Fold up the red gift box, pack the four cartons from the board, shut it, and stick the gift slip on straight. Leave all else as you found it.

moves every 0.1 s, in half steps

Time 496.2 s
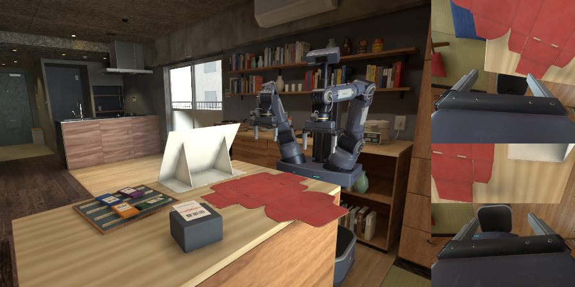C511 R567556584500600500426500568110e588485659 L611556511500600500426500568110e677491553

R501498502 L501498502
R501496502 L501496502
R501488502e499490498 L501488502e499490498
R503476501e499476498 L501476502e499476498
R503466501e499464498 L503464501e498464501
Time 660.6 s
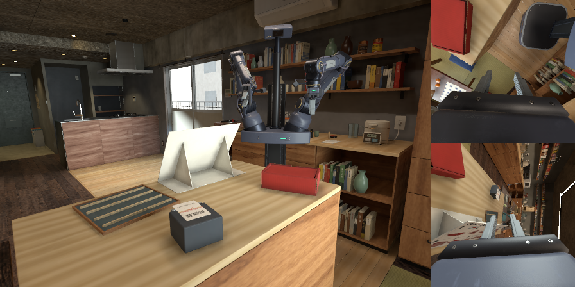C511 R535503571476535409491406467030e536432680 L623520570501600500526500597050e681449619

B474463517
B478469514
B484478510
B491487506
B497494503
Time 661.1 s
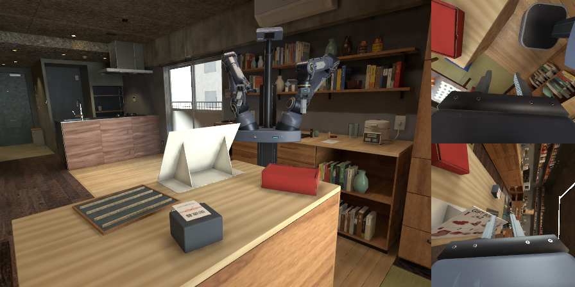C511 R530503580480534408492406467030e525432691 L617520582501600499522500598050e673449636

B499493503
B498484506
B496472510
B494462514
B493453518
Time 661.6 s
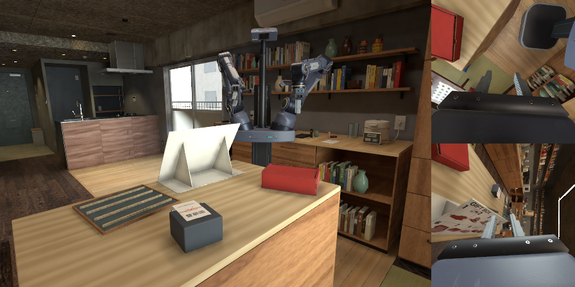C511 R522503583483534408494406466030e515432693 L610520588501600500519500598050e664449642

B493446521
B492440523
B491436524
B491434525
B491434525
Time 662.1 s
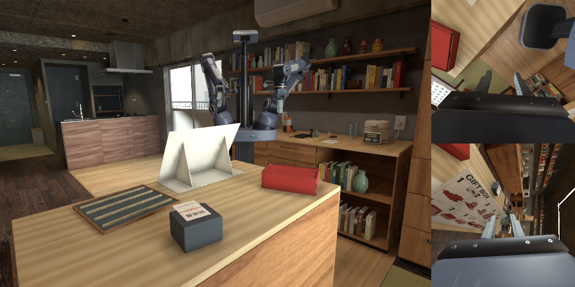C511 R501503588491534407497406466030e486432697 L588520601501600500510500600050e639449659

B491434525
B492437524
B492442522
B493449520
B494456517
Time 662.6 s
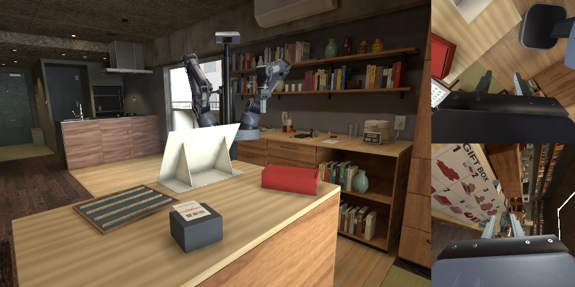C511 R482503591499534406499406466030e456432698 L567520611501600500501500600050e612449674

B495465513
B496476509
B498486505
B500493503
B504492504
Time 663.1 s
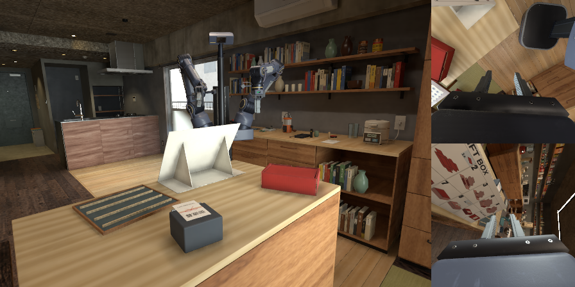C511 R476503591501534406500406466030e445432698 L561520613501600500499500600050e601449679

B508483508
B513472512
B517463516
B521455519
B524448523
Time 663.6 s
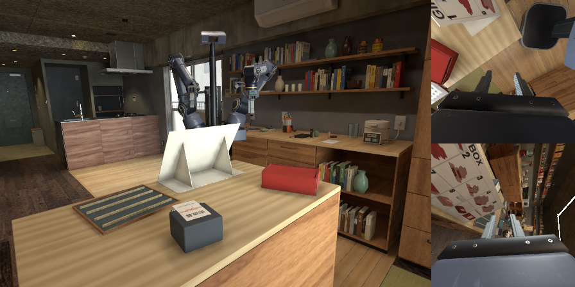C511 R465503581506534406502406466030e431432687 L549520607501600500493500600050e588449675

B527443525
B528441526
B529438527
B529439527
B529440526
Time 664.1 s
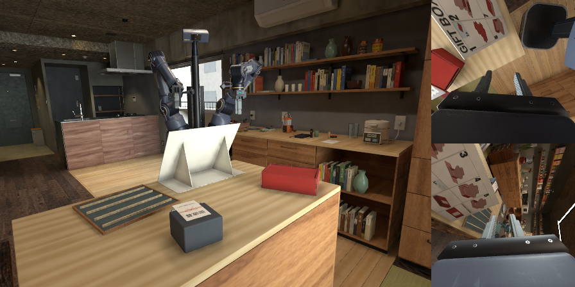C511 R449503561516534407506406466030e404432664 L529520596501600500484500599050e562449668

B526444524
B523450522
B520457519
B517465516
B512474511
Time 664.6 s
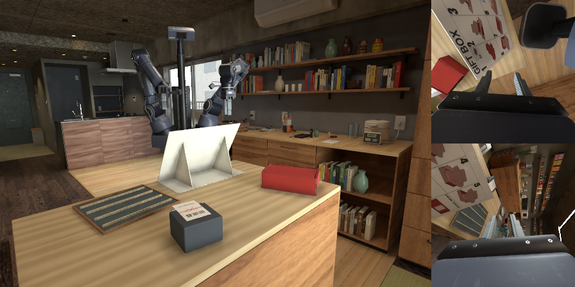C511 R437503545522535409508406466030e385432644 L515520586501600500477500597050e542449659

B507484507
B503494503
B503495503
B506488505
B510479509
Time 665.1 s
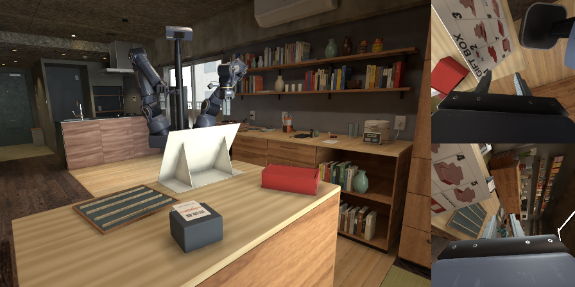C511 R436503542524534409509406467030e380432638 L513520584501600500475500597050e537449657

B515470513
B519463517
B523457520
B525453522
B528447525
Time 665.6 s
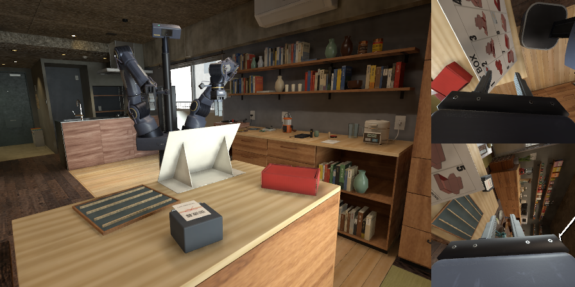C511 R428503527529534411511406467030e367432619 L502520573501600500469500595050e521449648

B530442527
B532439528
B533438528
B533438528
B534437529
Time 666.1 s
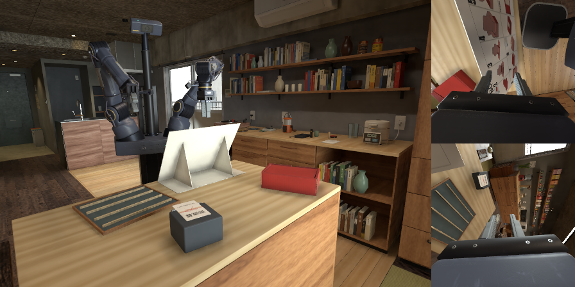C511 R417503499539535415514406469030e347432587 L485520554501600501458500591050e498449632

B532440528
B531441527
B528446525
B527450523
B524455520
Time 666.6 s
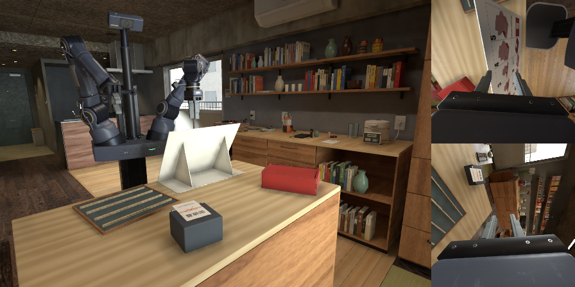C511 R410503475547534419517406470030e332432556 L473520536501600501450500587050e478449615

B520461518
B516468515
B512477511
B508485507
hold
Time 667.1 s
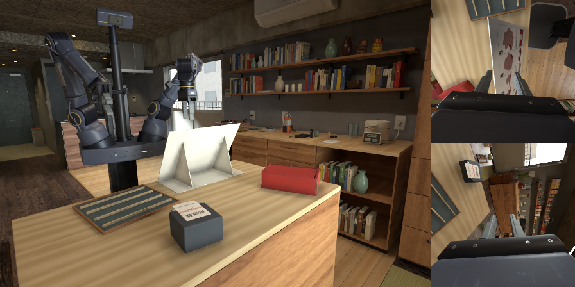C511 R408503464551534421518406471030e326432539 L468520528501600501446500584050e469449605

hold
hold
hold
hold
hold
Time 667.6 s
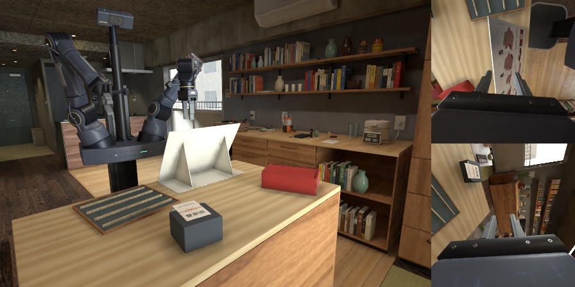C511 R408503464550535421519406471030e326432539 L469520528501600501446500584050e469449605

hold
hold
R530532488499498498500
R561566475497498497500
R579584470497496497500
R576580474498496496500
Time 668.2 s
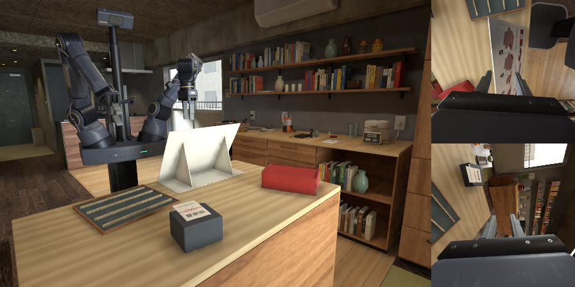C511 R419515460552533421518405473030e344436531 L469520528501600501446500584050e469449605

R571578473498496496500
R573580473498496496500
R575578472498496496500e595568453
R575580472497496497500e591576459
R573580473497496497500e582582462
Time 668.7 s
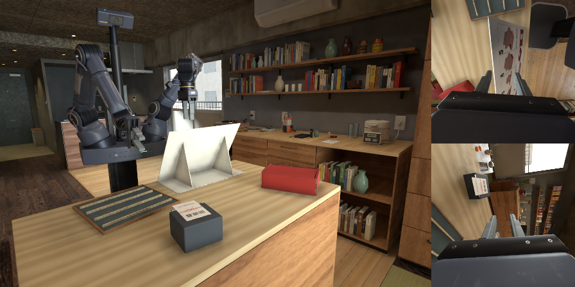C511 R439536452555530422516405475030e370452518 L469520528501600501446500584050e469449605

R575580472496496495500e576588463
R575578472498496494500e568592466
R574580470498496496500e562596471
R569582468497496499500e555600476
R564586466497496499500e546608475
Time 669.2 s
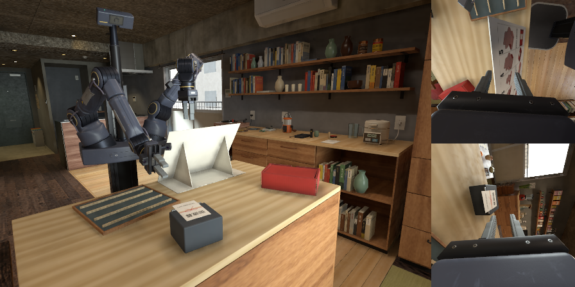C511 R459558444559527424514404477030e387476510 L469520528501600501446500584050e469449605

R553592461e539614478
R538586461e527606482
R521554476
R503518492499500498500
R498496501
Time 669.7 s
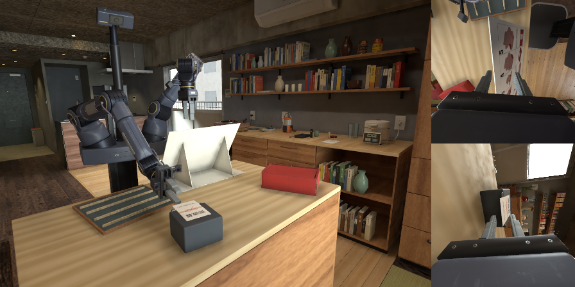C511 R469576436560526424514403478030e394497506 L469520528501600501446500584050e469449605

hold
hold
hold
R497498499
R498498496
hold
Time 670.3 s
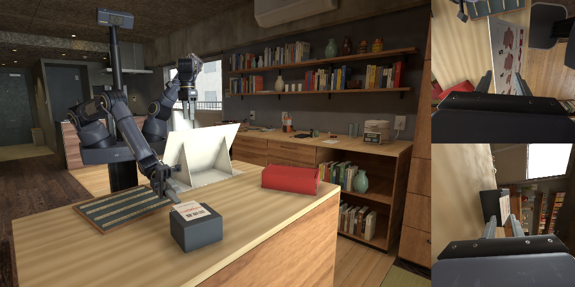C511 R469575436560525424513403478030e394497506 L469520528501600501446500584050e469449605

hold
hold
R511502485
R527508470500498500500
R529512465
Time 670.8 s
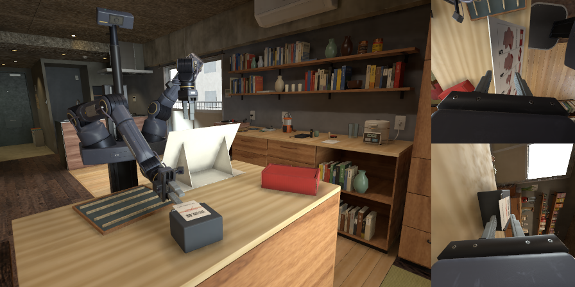C511 R472576433560526424513403478030e394502505 L469520528501600501446500584050e469449605

R521508472
R510504483
hold
R498498501
hold
hold
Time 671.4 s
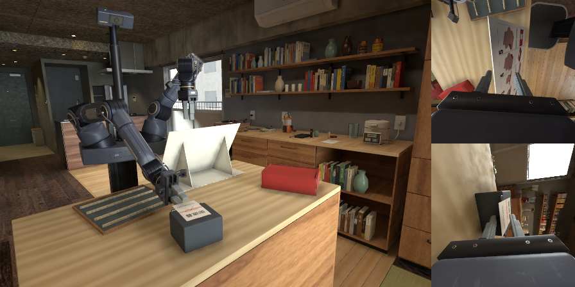C511 R475578428560526425514403478030e394507505 L469520528501600501446500584050e469449605

hold
R498498501500500500470
hold
hold
hold
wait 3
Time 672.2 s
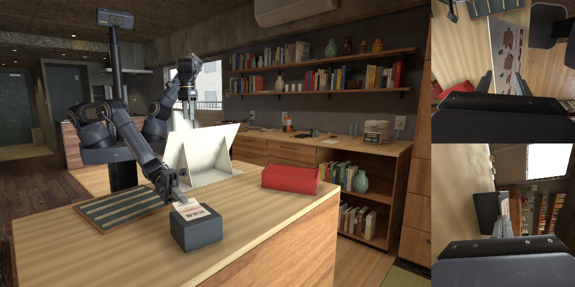C511 R475577428561525424513403479000e394507505 L469520528501600501446500584050e469449605

hold
hold
hold
R496496502509500505500
R497484499512500508500
